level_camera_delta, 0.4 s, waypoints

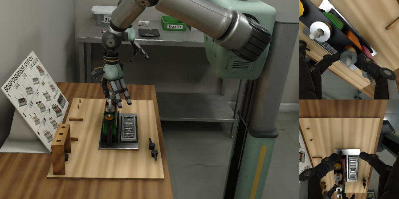R -85 512 1496, 0 100 0, 99 0 13, 42, tips 0 -31 145, 23 101 131, 0 29 146, -23 103 129. L -122 594 1251, 0 100 0, -69 0 72, 29, tips 0 24 145, 23 -87 141, 0 -23 146, -23 -89 140. Base. Camera 764, 3 43 90, 100 -6 0

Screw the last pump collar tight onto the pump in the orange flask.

R499500500500500500501t500500499i500502498m500500500r500499500 L499498499501429500503t500502500i500498499m500499500r500499500 B500500500
